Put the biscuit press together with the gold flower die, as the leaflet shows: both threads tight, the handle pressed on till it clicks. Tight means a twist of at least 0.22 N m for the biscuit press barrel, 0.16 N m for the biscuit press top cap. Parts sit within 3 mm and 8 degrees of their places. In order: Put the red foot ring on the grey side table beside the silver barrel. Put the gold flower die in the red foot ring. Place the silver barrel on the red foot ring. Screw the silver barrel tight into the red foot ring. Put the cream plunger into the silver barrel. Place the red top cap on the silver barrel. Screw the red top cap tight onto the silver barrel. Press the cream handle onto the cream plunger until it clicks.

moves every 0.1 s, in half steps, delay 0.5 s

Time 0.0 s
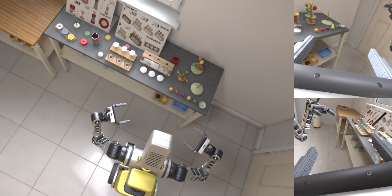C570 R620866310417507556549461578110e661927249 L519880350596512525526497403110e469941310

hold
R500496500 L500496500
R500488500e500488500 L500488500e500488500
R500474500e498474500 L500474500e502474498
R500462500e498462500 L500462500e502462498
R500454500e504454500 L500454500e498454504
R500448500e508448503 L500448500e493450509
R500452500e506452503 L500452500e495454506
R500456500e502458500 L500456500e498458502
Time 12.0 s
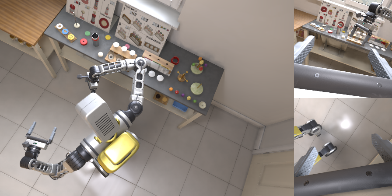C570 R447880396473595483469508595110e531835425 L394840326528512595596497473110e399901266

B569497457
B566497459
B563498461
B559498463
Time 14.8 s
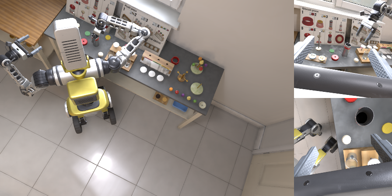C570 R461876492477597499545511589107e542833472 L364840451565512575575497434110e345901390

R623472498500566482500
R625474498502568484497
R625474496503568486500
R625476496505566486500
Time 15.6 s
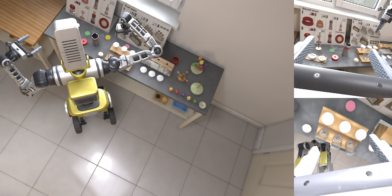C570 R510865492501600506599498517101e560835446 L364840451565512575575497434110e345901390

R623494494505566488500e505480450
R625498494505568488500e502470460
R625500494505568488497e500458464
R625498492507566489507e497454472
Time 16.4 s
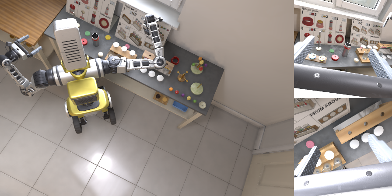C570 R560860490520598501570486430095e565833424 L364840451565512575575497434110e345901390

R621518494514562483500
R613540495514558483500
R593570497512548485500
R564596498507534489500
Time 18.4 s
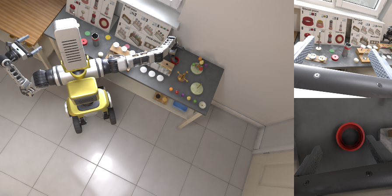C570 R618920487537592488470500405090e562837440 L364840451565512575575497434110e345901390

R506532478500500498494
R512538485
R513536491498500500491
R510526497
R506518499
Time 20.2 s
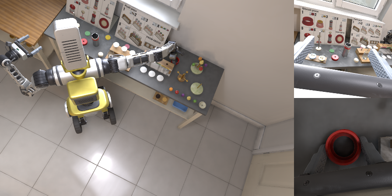C570 R621930482538592488470500405065e561840442 L364840451565512575575497434110e345901390

R500400500e508460457 L534570564491508547500
R494392499500498502500e506460456 L536576568489510549494
R474398501500492504500e503456452 L536578568489514551500
R449410503498486504500 L534580568489516551495
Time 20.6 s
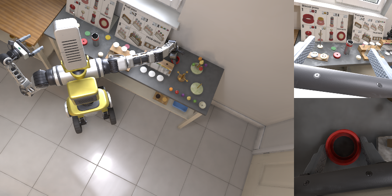C570 R621923482538592488470500405065e562836439 L366845455565521573574504433103e344900390

R419436508497478506500 L534578568487518549500e482470561
R399462508497472508500 L534578568485520547495e495472574
R387484509499470510500 L534576568485522547500e504472581
R382498511499468510500 L534576568486524545497e514472582
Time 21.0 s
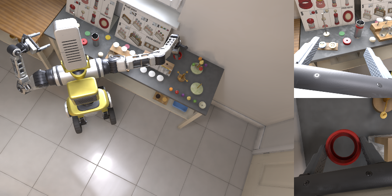C570 R620903482537592489471500404065e564829432 L373858468559544567566521428091e340897393

R382504511499468510500 L534574568484526543500e524472585
R382504511499468508500 L534574568482526542500e534470586
R382504511499468508500 L532572565480528540500e544468587
R380504510499466508500 L532572565480530538497
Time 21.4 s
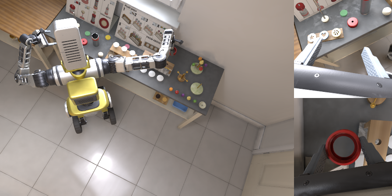C570 R602891483536593494488498401065e563820421 L380875482548570553545533417081e336890405

R380504510499466508500 L534572566478532538507
R383504509501466506500 L534570566476532536500
R385504509502468504500 L532564563477530530500
R384502511502468504500 L529558557477526526500
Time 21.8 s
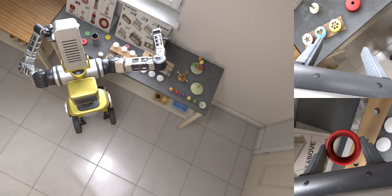C570 R574891485531595502515497401065e562816416 L388893498529590532514529405078e343883427

R384502511502468504500 L522542542482520520500
R385502509502468504500 L515526528489514513500
R385502509502466502500 L507514515495508506500
R385500509502466502500
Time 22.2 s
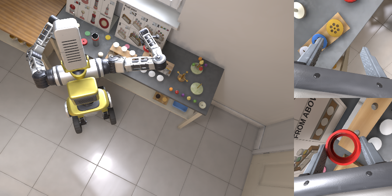C570 R549891487526596510538499408065e563817418 L394908512510599510485512402075e357873445

R385500509502468502500
R385500509502468500500
R384502511504468500500
R384500511504466498500e441590607
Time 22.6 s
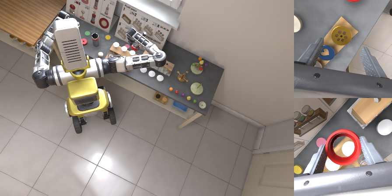C570 R525891489521596517560501420065e563825429 L397915519500600499474499403075e369866453

R383500509504466498500e421576607
R383500509504468498500e410552602
R383502509504468498500e406524593
R385500509506468497500e403496587
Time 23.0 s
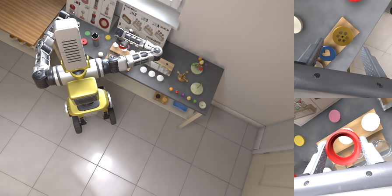C570 R503891490517596522575502434065e560838444 L397915519500600500474500404075e369866453

R385502509506468497500e406480577
R385506509506468497500e405468567
R389522509506468497500e404462555
R399540508506472497500e412484540
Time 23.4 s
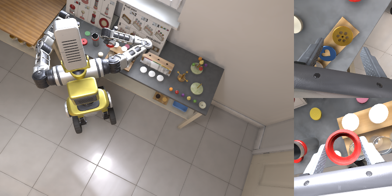C570 R478892492512595528589502454065e544855467 L397915519500600500474500403075e369866453

R429570505504480498500
R460594502502488500500
R486602501
R496596500
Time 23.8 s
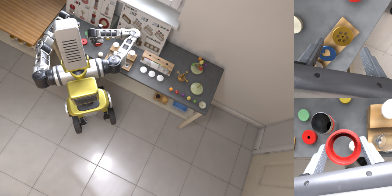C570 R451894493507593536598500479065e518849486 L397915519500600500474500403075e369866453

R502574498
R502548498
R502522498
hold
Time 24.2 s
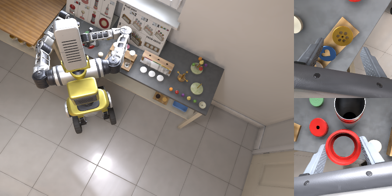C570 R440911494505592539599499489065e508856488 L397915519500600500474500403075e369866453

hold
R500500500
R500502500
R500510500
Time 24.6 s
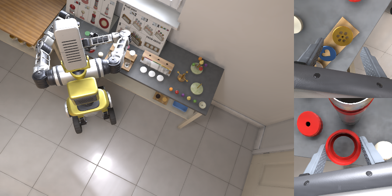C570 R440922494504592539599500489065e508862486 L397915519500600500474500403075e369866453

R500520500
R500528500
R500528500
R500522500
R500514500500500500517
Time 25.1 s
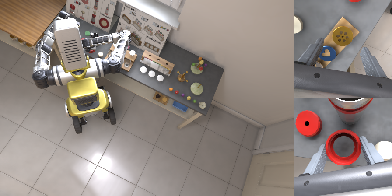C570 R440923494504592539599500489065e508862486 L397915519500600500474500403075e369866453

R500508500
hold
hold
hold
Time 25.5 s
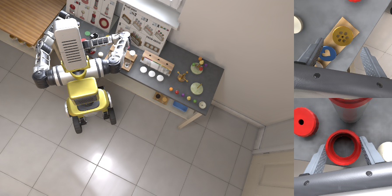C570 R440929494504592539599500489065e508865485 L397915519500600500474500403075e369866453

hold
R498488496e498490504 L500514500
R499474490500500500505e497484506 L500532500500500500503
R500450480e499478508 L502550498
R506430477500502502497 L502558500502500500488
R523414488500508504500 L500548500
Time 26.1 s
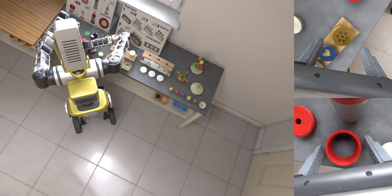C570 R440930494504592539599500489082e508866485 L397915519500600500474500403075e369866453

R544408504497516508500 L500530500500500500473
R561408514495522510500 L502514500
R571414517495526512500
R580426520495528514500
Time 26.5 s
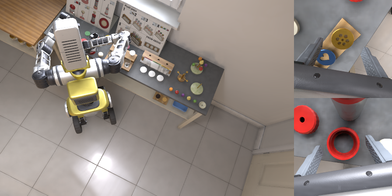C570 R440924492504592539599500489087e508863486 L397921519500600500474500403078e371868452

R590438525493532513500
R598448526492534515500e597456433
R598456526492534515500
R594462525493534513500
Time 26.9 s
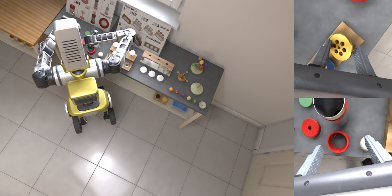C570 R451903492503593537597506477084e522852484 L398929519500600500474500403046e372870451

R582468522493530511500
R559476516495522508500
R535482509498514504500
R516490504
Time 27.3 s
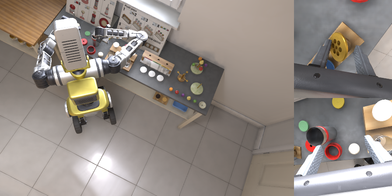C570 R470890497500595531588515454084e544844470 L398929519500600500474500403046e372871451

hold
R500500500500500500500
hold
hold
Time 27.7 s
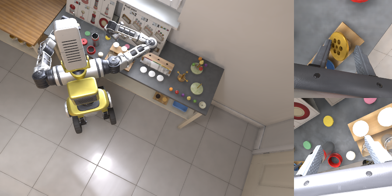C570 R484884501499596527577519439084e552841461 L398929519500600500474500403046e372870451

L500498500
hold
L500496500
hold
L498496500
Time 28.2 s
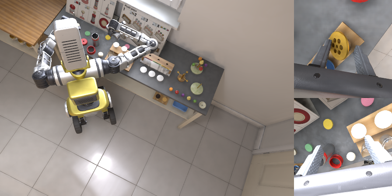C570 R486883502499596527575519437084e553840459 L398929519500600500474500403046e372870451

L498496500
L500496500
L500496498
L500494498
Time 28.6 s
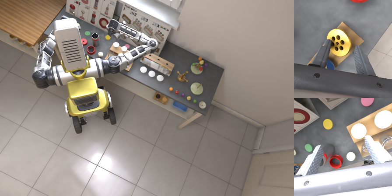C570 R486883502499596527575519437084e553840459 L398928519500600500474500403046e372870451

L500492500500500500529
L502490502
L502490502
hold
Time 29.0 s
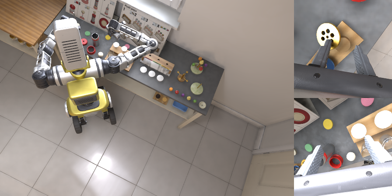C570 R486883502499596527575519437084e553840459 L397927519500600500474500403046e371870451

L500498502
hold
hold
hold
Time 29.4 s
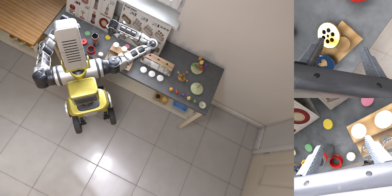C570 R486883502499596527575519437084e553840459 L398925519500600500474500403075e371870451

hold
R489506505500500500497 L497496492504506500500
R475510510500498500495 L490490479506514501500e464526478
R448512515500494502500 L480482460512524501500
R430512521500494502500 L475474445516534502500
R411514527502492504500 L471466431520544504500
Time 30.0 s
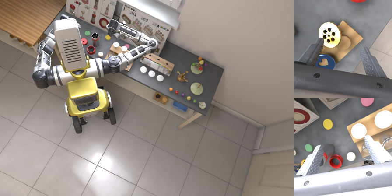C570 R486883502499596527575519437084e553840459 L398925519500600500474500403075e371869452

R400514532502492504500 L467460422523550506500
R394512534504490504500e417508566 L468460420523550508500
R390510535504490504497e412508560 L469464427521546508500
R390512537503490506507e409512551 L477472444515534508500
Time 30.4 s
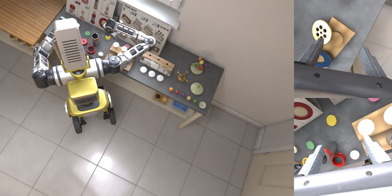C570 R476885505497596527577519439079e546843468 L394921511500600509458508410075e359876444

R390518535501490506500e407514543 L486482462510522505500
R394526536500490504500 L492492481504512504500
R396534534498492502500
R403550531492492497500 L500500500500500500500
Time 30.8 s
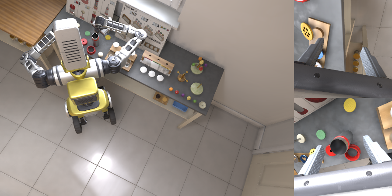C570 R454888512493596528580522444076e528845482 L388913495500596527429519432075e340877430

R409560527488492495500
R417572524482492494500
R424580521479494492500
R434578516479494490500
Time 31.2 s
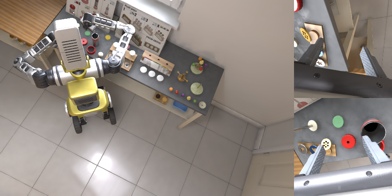C570 R434892518489596527583524449076e513848488 L386910490500595531421519441075e335876425

R444568515483494492500
R459556512486496495500
R471540509490498495500
R483522506494498497500
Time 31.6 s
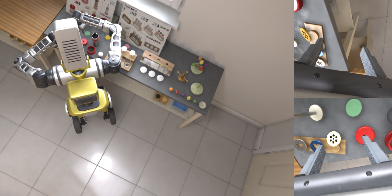C570 R415906523492599515586514452076e490852491 L386910490500595531422519441075e335876425

R494510503
hold
R500500502
hold
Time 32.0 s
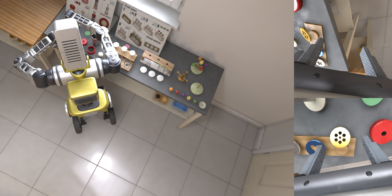C570 R404920525498600502588503453076e467856486 L386910490500595531422519441075e335876425

hold
R502510500500500500488
R502522500500500498486
R500526500
R498524500
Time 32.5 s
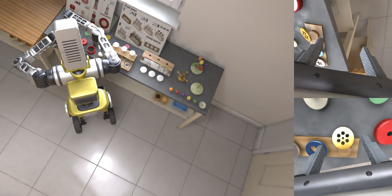C570 R402922526499600500589501454076e460856483 L386910490500595531422519441075e335876425

R500524502
R500522502
R500518500
R500516500
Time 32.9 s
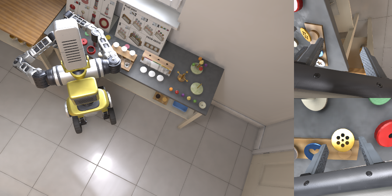C570 R402925526499600500589501454062e458858481 L386910490500595531422519441075e335876425

R500510500
hold
hold
R500500500500500500492
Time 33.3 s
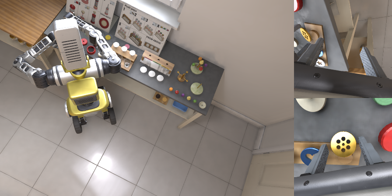C570 R402929526499600500589501454062e456859480 L386910490500595531422519441075e335876425

R500500500
hold
hold
R500500500500500500492
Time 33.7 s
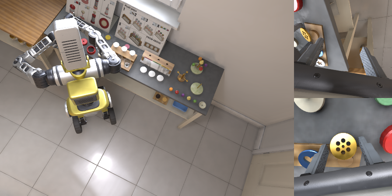C570 R402931526499600501589501454062e455860479 L386910490500595531422519441075e335876425

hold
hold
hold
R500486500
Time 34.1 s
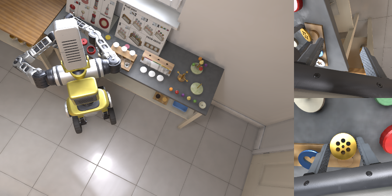C570 R402931526499600500589501454054e455860479 L386910490500595531422519441075e335876425

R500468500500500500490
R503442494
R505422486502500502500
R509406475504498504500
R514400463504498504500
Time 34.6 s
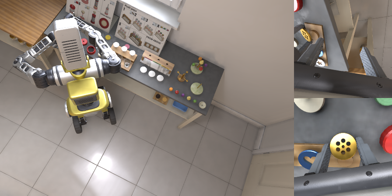C570 R402930526500600500589501454052e455859479 L386910490500595531422519441075e335876425

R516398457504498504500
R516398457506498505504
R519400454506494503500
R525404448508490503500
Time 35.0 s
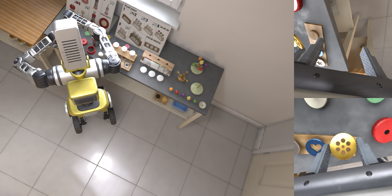C570 R403915524498600503589503455044e467854486 L386910490500595531422519441075e335876425

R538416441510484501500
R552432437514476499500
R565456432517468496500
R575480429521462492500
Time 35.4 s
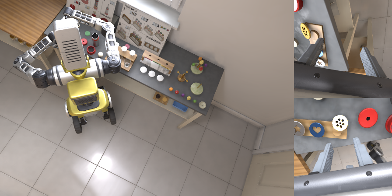C570 R406895516495600507590508456046e477849490 L386910490500595531422519441075e335876425

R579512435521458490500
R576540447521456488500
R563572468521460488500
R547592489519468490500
